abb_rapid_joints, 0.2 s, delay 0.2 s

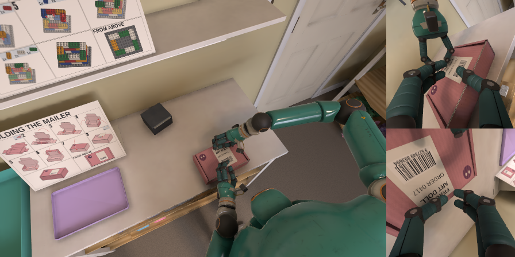R joints 75 53 -73 110 74 -45 4, 459 -5 88, 20 58 -79, 26 75 61, 11, tips 0 -14 145, 12 14 147, -12 14 147. L joints -3 18 -41 139 -13 -44 59, 350 9 110, 82 -51 -26, -52 -46 -72, 20, tips 0 19 145, 12 -18 147, -12 -18 147. Torso joints 474. Base. Camera 169 238 891, 45 -19 -87, -41 -91 -1
T_ROB_R: MoveAbsJ [75.3,52.6,-73.1,110.3,73.8,-44.7,4.3], vmax, fine, tool0;
T_ROB_R: g_MoveTo 10.6;
T_ROB_R: Set_thumb [0.0,-13.9,144.6];
T_ROB_R: Set_index [11.5,13.7,146.8];
T_ROB_R: Set_middle [-11.5,13.9,146.6];
T_ROB_L: MoveAbsJ [-3.0,17.9,-40.5,139.4,-12.8,-44.4,58.6], vmax, fine, tool0;
T_ROB_L: g_MoveTo 20.2;
T_ROB_L: Set_thumb [0.0,19.5,145.2];
T_ROB_L: Set_index [11.5,-17.8,146.8];
T_ROB_L: Set_middle [-11.5,-17.8,146.7];
Set_torso [473.9];
Set_base [0.0,0.0,0.0];

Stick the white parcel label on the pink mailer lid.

T_ROB_R: MoveAbsJ [75.1,52.6,-73.4,110.1,73.8,-44.9,4.2], vmax, fine, tool0;
T_ROB_R: g_MoveTo 23.9;
T_ROB_R: Set_thumb [0.0,-27.3,148.6];
T_ROB_R: Set_index [11.5,14.5,147.1];
T_ROB_R: Set_middle [-11.5,13.9,146.7];
T_ROB_L: MoveAbsJ [9.4,49.0,-34.5,143.1,14.5,-35.8,54.7], vmax, fine, tool0;
T_ROB_L: g_MoveTo 46.9;
T_ROB_L: Set_thumb [0.0,33.8,145.2];
T_ROB_L: Set_index [11.5,-33.3,146.8];
T_ROB_L: Set_middle [-11.5,-33.3,146.7];
Set_base [0.0,0.2,0.0];
